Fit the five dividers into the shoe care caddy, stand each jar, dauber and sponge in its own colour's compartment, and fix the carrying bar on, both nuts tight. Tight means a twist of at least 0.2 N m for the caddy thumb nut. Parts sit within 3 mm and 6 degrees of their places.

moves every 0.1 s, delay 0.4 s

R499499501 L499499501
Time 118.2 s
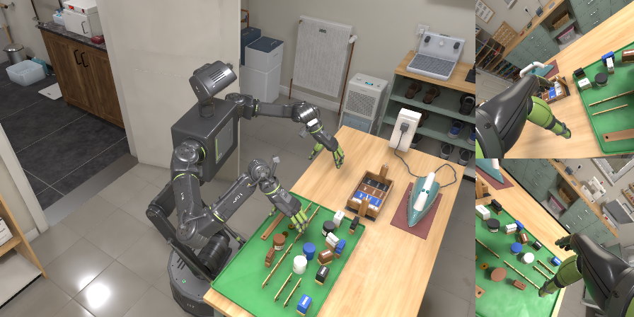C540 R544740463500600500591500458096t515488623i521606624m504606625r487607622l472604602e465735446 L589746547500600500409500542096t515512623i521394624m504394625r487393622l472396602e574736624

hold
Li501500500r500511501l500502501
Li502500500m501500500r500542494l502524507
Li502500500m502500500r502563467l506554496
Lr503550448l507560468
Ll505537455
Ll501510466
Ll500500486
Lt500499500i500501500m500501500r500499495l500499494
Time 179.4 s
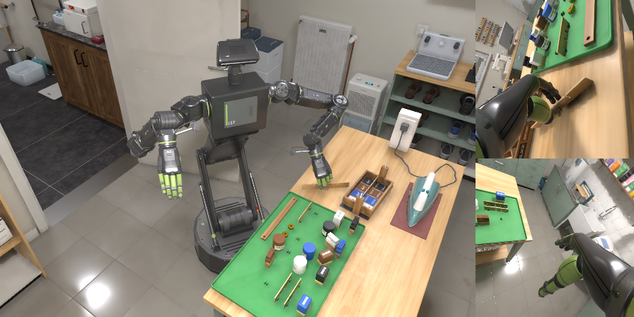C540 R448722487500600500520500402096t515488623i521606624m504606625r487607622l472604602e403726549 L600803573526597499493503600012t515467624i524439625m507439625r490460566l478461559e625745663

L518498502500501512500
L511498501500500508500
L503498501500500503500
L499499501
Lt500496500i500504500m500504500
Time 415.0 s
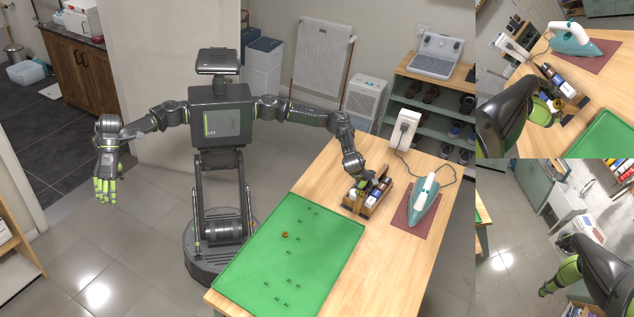C540 R397722480500600500497500400096t515488623i521606624m504606625r487607622l472604602e368725550 L631777535499600499419498441031t515476624i524430626m507430626r490459566l479461559e610730597

L500499501500502500500i500506500m500506500
L499499501500508500500t500496500i500505500m500505500
L499499501499527499500t500498499i499502499m500502499
L500498501499545499500t500493498i499505498m500504498r500500499l500500499
L500498502499553499500t501488497i498507498m499506497r500500497l500500497
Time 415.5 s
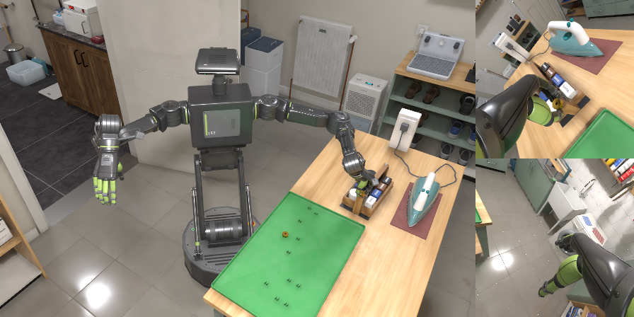C540 R397722479500600500497500400096t515488623i521606624m504606625r487607622l472604602e368725550 L631777534498600500419499442022t515472624i524435626m507435626r490459566l479461559e610730597

L500498502498555499500t501487496i499507498l501500497
L499497502498554499500t500486496i499508498m500506497r500500497
L500497502499553499500m500506498r500500497l501499498
L500497501499550500500t499488497l500500498e498494534
L500497501499546500500r500500497l500500498
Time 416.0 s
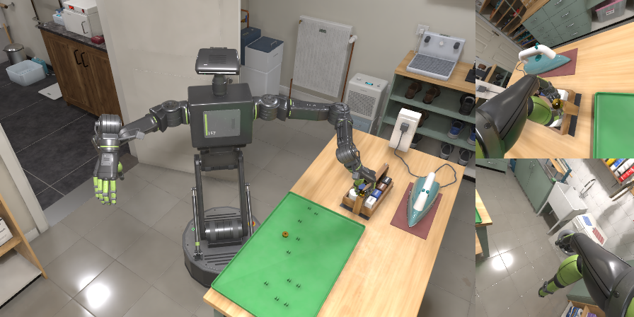C540 R398722479500600500497500400096t515488623i521606624m504606625r487607622l472604602e368725550 L631777534499600500400499508018t516470624i524436625m506438625r490459564l479461557e613728612

L500497502498542500500m500507497l500500498
L500497502498540500500r500499497l500499498
L500497501499538500500
L500497501499537500500
L500497501499538500500t499489496i498509497r499499498l500499499
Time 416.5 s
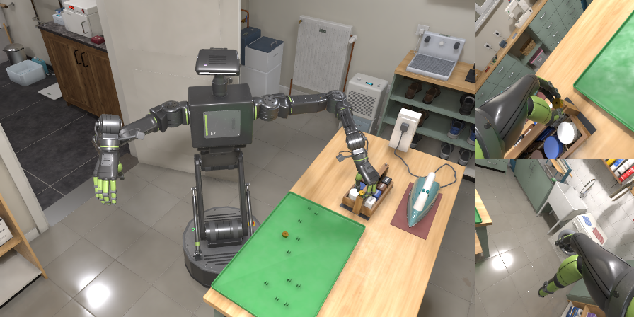C540 R398722479500600500497500400096t515488623i521606624m504606625r487607622l472604602e368725550 L631778535499600500455499589017t516469624i524436626m506437626r491460559l479460554e612724633

L500497501499539500500
L500497501499543500500
L500497501499549500500
L500497501499553500500e498505443
L499498501499553500500
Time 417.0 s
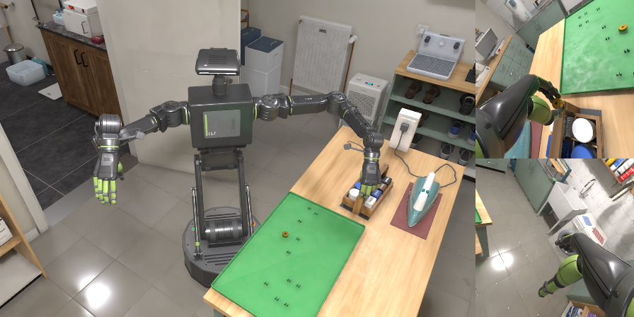C540 R398722479500600500497500400096t515488623i521606624m504606625r487607622l472604602e368725550 L631778535499600500519500598017t516469624i524436626m506437625r490458557l478459552e613725630

L499498501500542500500
L498498502501525501500t498490498i499509498r500499500l500500499
L499498502501512501500t499495499i500504499m500503499l500500499
Lt501500500i500499500m500499500r500501500l500500501
L499498502500495500500t501502500i500496500m500497500r500501500l500500501
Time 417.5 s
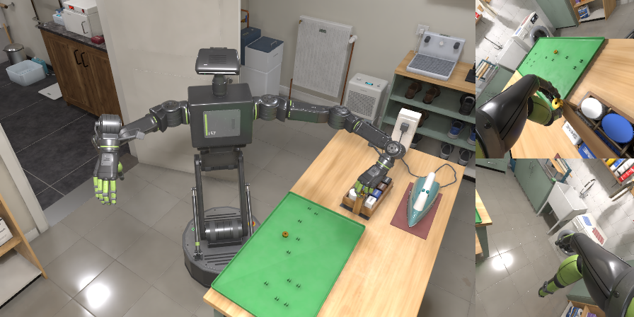C540 R398722479500600500497500400096t515488623i521606624m504606625r487607622l472604602e368725550 L632778534500600499590501543017t516469623i524436625m506437625r490458556l478459551e612728605

L499498502500486500500t501504500i499495500m500496500
L500498502501471500500t501504500m500496500
L499497501501456500500t500502500i500497500
L499497502500449501500t500501500m500497500r500500503l501501502
L498497502500449501500t499501500r500501504l501501503
